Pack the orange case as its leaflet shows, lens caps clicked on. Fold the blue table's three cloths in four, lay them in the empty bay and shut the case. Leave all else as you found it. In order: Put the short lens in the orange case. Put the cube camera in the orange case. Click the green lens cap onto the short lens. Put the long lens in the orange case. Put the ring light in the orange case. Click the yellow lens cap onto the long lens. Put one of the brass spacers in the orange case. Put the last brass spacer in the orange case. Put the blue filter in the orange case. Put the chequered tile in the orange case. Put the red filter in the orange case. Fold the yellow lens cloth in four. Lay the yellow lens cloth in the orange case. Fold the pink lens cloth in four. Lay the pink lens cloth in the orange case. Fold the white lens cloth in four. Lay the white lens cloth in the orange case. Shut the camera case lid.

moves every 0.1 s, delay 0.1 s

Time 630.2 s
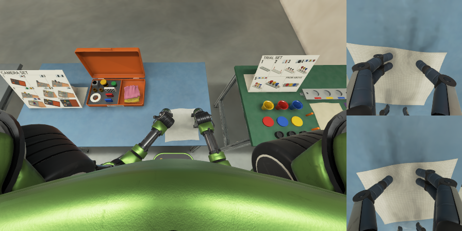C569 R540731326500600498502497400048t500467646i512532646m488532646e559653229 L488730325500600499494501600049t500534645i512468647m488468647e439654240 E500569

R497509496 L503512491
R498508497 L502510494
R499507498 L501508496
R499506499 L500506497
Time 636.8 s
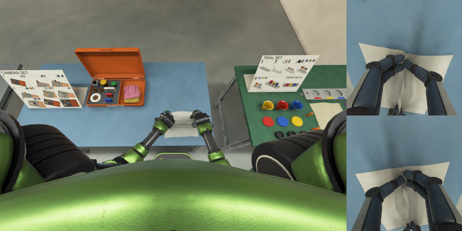C569 R539736325500600494503494400000t500494642i512507644m488507644e559653231 L489736323501600491494509599000t500506642i512492645m488493644e441654243 E500569

hold
R500500499t500505498i500495499m500495498
Rt500506498m500494498
Ri500494498 Lt500494498
hold
Rm500493497
Rt500507497 Li500506498m500506498
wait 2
R500498499501500500500 L499498499501500500500t500494497i500507498
R500495499502500500500 L499495499503500500500
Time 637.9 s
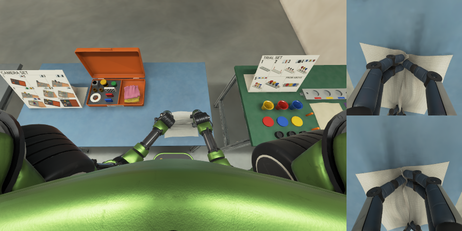C569 R539735325500600493503493400000t500494643i512507645m488507645e558653231 L489735323501600491494509599000t500506643i512492645m488493645e441654243 E500569

R499492499503500500500 L499493499504500500500
R499490499504501500500 L500491499505500500500t500493497m500507498
R499489499504501500500 L500489499505500500500
R499489499505500500500 L500488499505500500500
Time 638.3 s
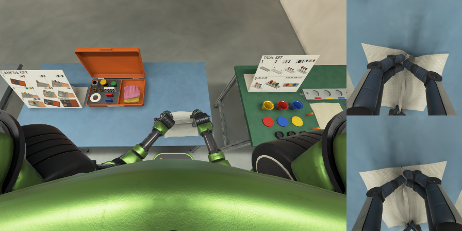C569 R539733325500600496502496400000t500494643i512507645m488507645e559653229 L489733322501600495494505600000t500506643i512493645m488494645e440654241 E500569

R499487500505500500500 L499487499505500500500i500507497
R498486500506500500500 L499486500506500500500t500492497
R498485500506501500500 L499485501506501500500
R497483500506501500500 L499483502507501500500m500507497
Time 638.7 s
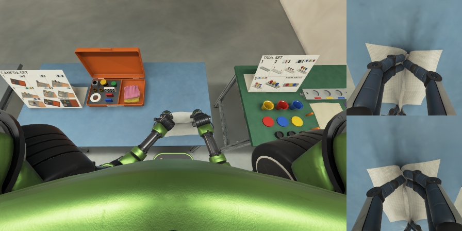C569 R538730326500600501502501400000t500494643i512507645m488507645e560652227 L489730323501600500494500600000t500506643i512493645m488494645e438654239 E500569

R497480501505501500500 L497480503507501500500
R496477502505501500500 L496477503506501500500
R494473503505501499500 L494473506506501500500
R492471505505502499500 L492471508505502500500
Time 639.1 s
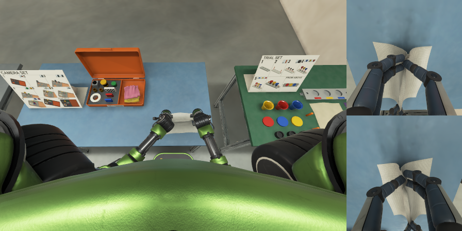C569 R537722326500600508501508400000t500494643i512507645m488507645e562651224 L488722324501600508495492600000t500506643i512493645m488494645e435653236 E500569

R490469506505502500500 L490469510505502500500
R488469507505502500500 L488469512504502500500
R487471508504502500500 L487472513504502500500
R486475509504502500500 L486476514504502500500
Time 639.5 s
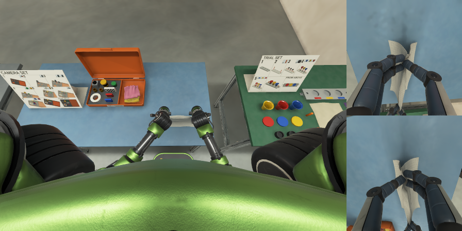C569 R534713329501599513499513401000t500494643i512507645m488507645e564651224 L485713328501599513497487599000t500506643i512493645m488494645e435653233 E500569

R486481510504502500500 L486481515504502500500
R485486511504502500500 L486485516505502500500
R485489512504502500500 L486489516505502501500
R485491512504501500500 L485491516505501501500
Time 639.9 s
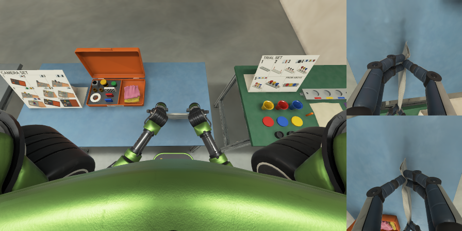C569 R530708332501599517497517401000t500495643i512507645m488507645e564652226 L481708333502599517499483599000t500506643i512493645m488494645e435653232 E500569

R485493513504501500500 L485493516504501500500
R485494513504501500500 L485494516504501500500
R485495513504501500500 L485495516504501500500
R485496512504501500500 L485496515504501500500
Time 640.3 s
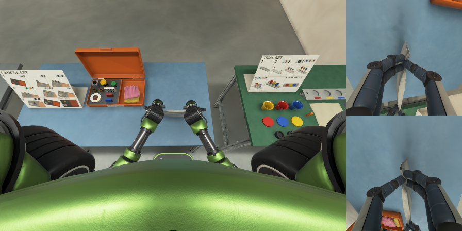C569 R525706336502598521496521402000t500495643i512507645m488507645e563653230 L476706338501598521501479598000t500506643i512493645m488494645e437653232 E500569

R486496512504501500500 L486497514504501500500
R487497511504501500500 L487497513504501500500
R488498511 L488497513
R488498510503500500500 L488498512503500500500
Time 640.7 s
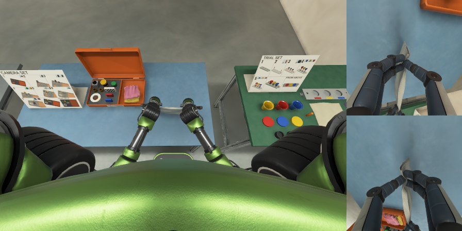C569 R521705340502597525495525403000t500495643i512507645m488507645e562653234 L472705343502597524502476597000t500506643i512493645m488494645e438653232 E500569

R489499510 L489498512503500500500
R490499509502500500500 L489499511
R493499506
R496499503
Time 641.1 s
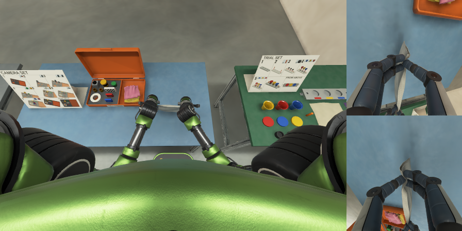C569 R517705344502596527495527404000t500495643i512507645m488507645e560654238 L468705347502596527502473596000t500506643i512493645m488494645e439653233 E500569

hold
hold
L500499499
hold
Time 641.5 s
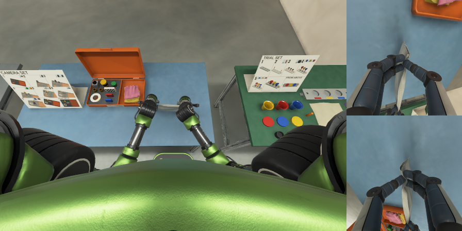C569 R517705344502596527495527404000t500495643i512507645m488507645e560654238 L468705347502596527502473596000t500506643i512493645m488494645e440653233 E500569

hold
hold
R501499499
hold
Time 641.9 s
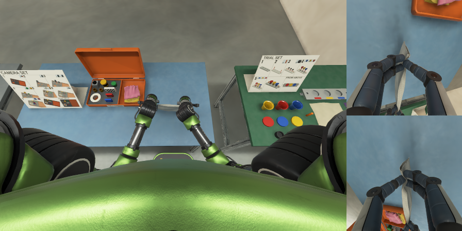C569 R517705344502596527495527404000t500495643i512507645m488507645e560654239 L468705347502596527502473596000t500506643i512493645m488494645e440653233 E500569

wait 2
R501500499
L500500499
R501503499 L500503499
R500507498 L500507499
R500510498 L500509498
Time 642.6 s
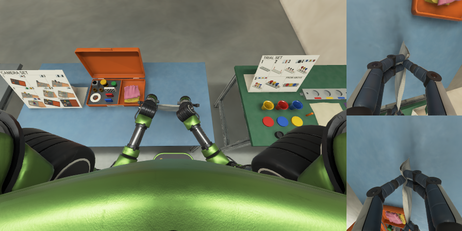C569 R517705344502596527495527404000t500495643i512507645m488507645e560654238 L468705347502596527502473596000t500506643i512493645m488494645e440653233 E500569

R500510497 L500510498
R500510497 L500510497
R500509496 L500509496
R500508496501500500500 L500508495501500500500
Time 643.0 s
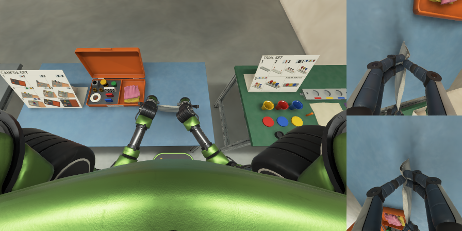C569 R517709344502596527495527404000t500495643i512507645m488507645e560654238 L468709347502596527502473596000t500506643i512493645m488494645e440653233 E500569

R500507495 L500507494
R500506492502500500500 L499506492502500500500
R500506490502500500500 L499506491
R500506488503500500500 L499506488503500500500
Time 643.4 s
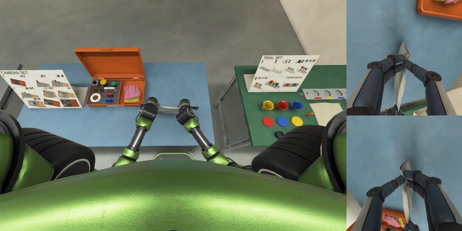C569 R517711343502596528495528404000t500495643i512507645m488507645e561654237 L468711345502596528502472596000t500506643i512493645m488494645e439653232 E500569

R499506487 L499506487
R499506486503500500500 L499506485503501500500
R499506485503500500500 L499506485503501500500
R499507484503500500500 L499507484503500500500
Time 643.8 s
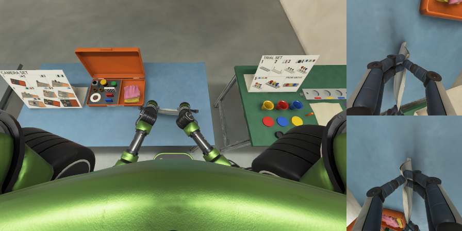C569 R517713339502595531495531405000t500495643i512507645m488507645e563653235 L467713342502595531502469595000t500506643i512493645m488494645e438652228 E500569

R499507484503500500500 L499507484503500499500
R499508484503500500500 L499508484503500499500
R500508484503500500500 L500508484503500499500
R499509485503500500500 L500509485503500500500
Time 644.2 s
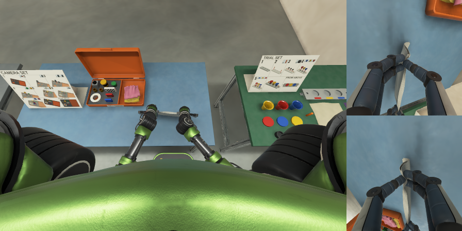C569 R517715334502594534495534406000t500495643i512507645m488507645e566653232 L467715337503594534502466594000t500506643i512493645m488494645e435651223 E500569

R499510485503500500500 L500510485503500500500
R499511485503500500500 L499511486503500500500
R499511486503500500500 L499511485503500500500
R499512485503500500500 L499512485503500500500
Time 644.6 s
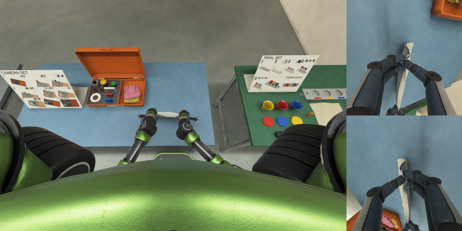C569 R516718330502593537495537407000t500495643i512507645m488507645e569652231 L467718333502593537502463593000t500506643i512493645m488494645e433650220 E500569

R499513485503500500500 L499512485503500500500
R499513484503500500500 L499514485503500500500
R500513485503500500500 L499513485503500500500
R500512486503500500500 L499512486503500499500
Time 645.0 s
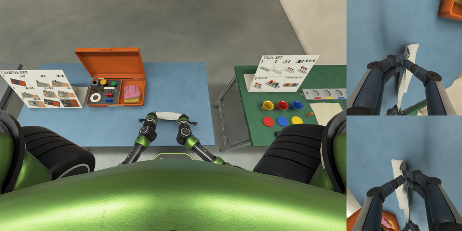C569 R516723325502591540495541409000t500495643i512507645m488507645e573651230 L467723328502592540502460592000t500506643i512493645m488494645e430648217 E500569

R500512487503500500500 L499512486503500499500
R500511488 L499511487503500500500
R499510488502500500500 L499510488503500500500
R499509489502500500500 L500509489
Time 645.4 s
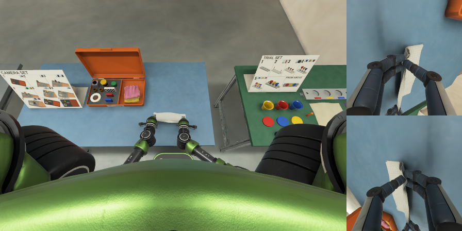C569 R516726322502590543494543410000t500495643i512507645m488507645e575651231 L466726325503590543502457590000t500506643i512493645m488494645e428648216 E500569

R499509490503500500500 L500508490502500500500
R500508491 L500508491502500500500
R500508491502500500500 L499508491502500500500
R500507491502500500500 L499508491502500500500
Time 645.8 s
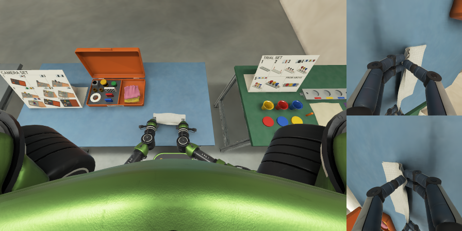C569 R516729319502589545495545411000t500495643i512507645m488507645e576651232 L466729322503589545502455589000t500506643i512493645m488494645e426647215 E500569

R500506492 L499507492502500500500
R500505494 L500505494
R500502497501500499500
R500501498
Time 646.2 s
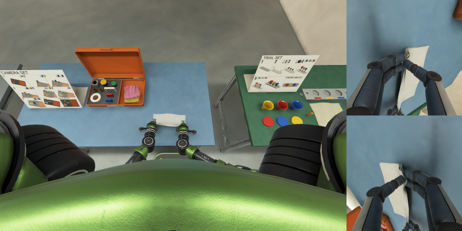C569 R516731317503588547495547412000t500495643i512507645m488507645e577651233 L466731320503588547502453588000t500506643i512493645m488494645e424647215 E500569

hold
R500500499500500500500
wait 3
R500500500
hold
L500500500
hold
hold
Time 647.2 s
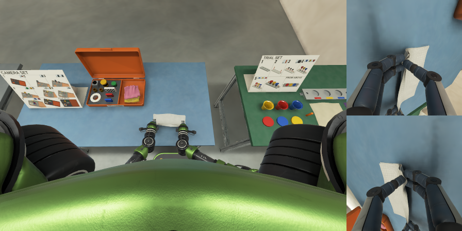C569 R515731316503588547495547412000t500495643i512507645m488507645e577651233 L466731320503588547502453588000t500506643i512493645m488494645e424647215 E500569

R500502498499500500500 L500502499
R500504497498500500500 L500504497498500500500
R500505495496500500500 L500505495497500500500
R500505494495500500500t500506497 L500505494495500500500
R500504494493500501500t500503499i500497499m500496499 L499504494493500500500t500496498i500504498m500504498
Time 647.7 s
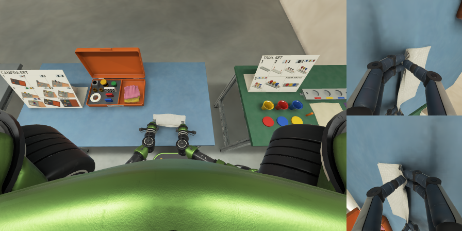C569 R515732315503590544495544410000t500495643i512507645m488507645e577651233 L466732319503590544502456590000t500506643i512493645m488494645e424647216 E500569

R500503495492500501500t500495501i500503500m500503500 L499503495492500500500t500503501i500498500m500498500
R500501496491500501500t500489502i500509501m500509501 L499501497491500501500t500511502i500492501m500491501
R500500497491500501500t500490503i500508502m500508502 L500500497491500501500t500509502i500494501m500493501
R500499497490500501500t500490502i500509501m500509501 L501499498490500501500t500510501i500491501m500490501
